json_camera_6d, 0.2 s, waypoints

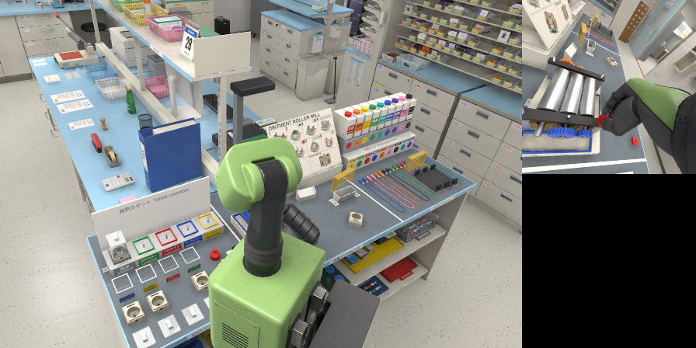R -4 163 1568, -6 78 62, 98 -7 19, 10, tips 15 34 124, 23 59 125, 7 60 125, -10 40 65. Base. Camera 1209, 5 -81 -58
{"arm": {"position": [-0.004, 0.163, 1.568], "rotation": [-0.194, -0.616, 0.763, 0.979, -0.072, 0.191], "gripper": 0.010, "thumb": [0.015, 0.034, 0.124], "index": [0.023, 0.059, 0.125], "middle": [0.007, 0.060, 0.125], "ring": [-0.010, 0.040, 0.065]}, "base": [0.000, 0.000, 0.000]}

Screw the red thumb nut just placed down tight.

{"arm": {"position": [-0.003, 0.163, 1.568], "rotation": [-0.195, -0.612, 0.766, 0.979, -0.076, 0.189], "gripper": 0.036, "thumb": [0.015, 0.021, 0.125], "index": [0.023, 0.072, 0.126], "middle": [0.006, 0.072, 0.125], "ring": [-0.010, 0.040, 0.066]}, "base": [0.000, 0.000, 0.000]}
